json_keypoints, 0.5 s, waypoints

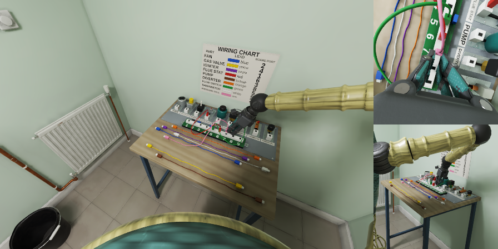R 723 -243 78, 14 32 -94, 90 -44 -1, 15. Base. Camera 133 1 684, 72 2 -69, 3 -100 0
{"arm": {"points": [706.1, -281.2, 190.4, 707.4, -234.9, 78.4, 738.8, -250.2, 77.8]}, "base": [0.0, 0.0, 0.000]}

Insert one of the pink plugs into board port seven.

{"arm": {"points": [705.6, -281.3, 175.7, 710.4, -236.6, 63.5, 735.2, -248.7, 63.2]}, "base": [-0.1, 0.0, 0.000]}
